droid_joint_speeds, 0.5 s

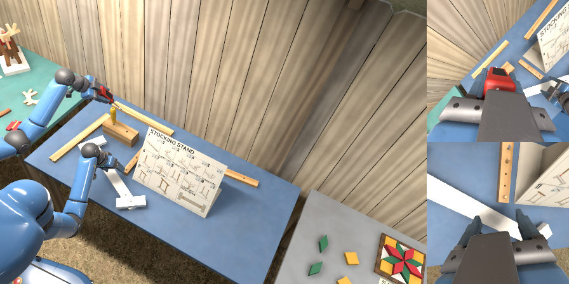R joints -8 16 104 -19 -102 -5, 575 -218 79, 31 -28 -91, 6 -95 31, 77. L joints -22 62 70 13 -90 -45, 749 -115 382, 52 -45 -73, -85 -40 -36, 46. Torso joints 611. Base. Camera -281 -731 1544, 63 6 -77, 26 -95 15

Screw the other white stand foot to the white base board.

[-0.02, -0.46, 0.54, -0.33, 0.20, 0.99, 0.19, 0.00, 0.00, 0.00, 0.00, 0.00, 0.00, 0.61, 0.000, 0.000, 0.000, 0.000]
